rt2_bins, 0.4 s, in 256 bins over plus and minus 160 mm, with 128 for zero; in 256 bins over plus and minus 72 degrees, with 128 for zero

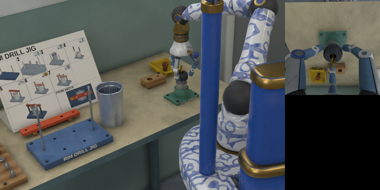R 487 69 111, 0 0 -100, 14 99 0, 61, tips 0 -38 147, 33 19 147, -34 19 146. Base. Camera -1132 553 982, 85 -17 -50, -22 -98 -5

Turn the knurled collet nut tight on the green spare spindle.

0 128 128 128 129 128 216 146 128 128 128 128 128 128 128 128 128 128 128 128
